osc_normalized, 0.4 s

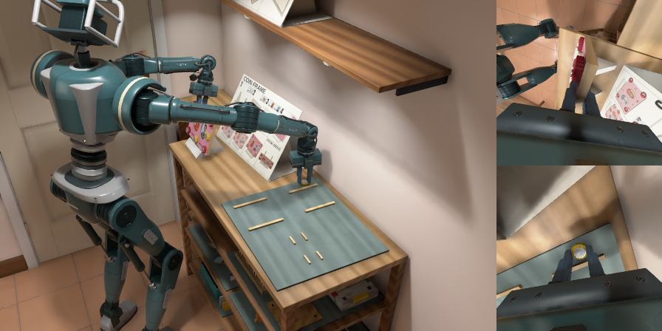R 475 -569 829, 0 0 -100, 73 -68 0, 26. L 502 -40 949, -37 -4 -93, 83 -45 -32, 12. Base. Camera -842 -1269 1879, 67 49 -55, 58 -81 -1

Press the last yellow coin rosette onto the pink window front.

[-0.002, -0.006, -0.003, 0.000, 0.000, 0.000, 0.99, 0.000, 0.000, 0.000, 0.000, 0.000, 0.000, 1.00, 0.000, 0.000, 0.000]
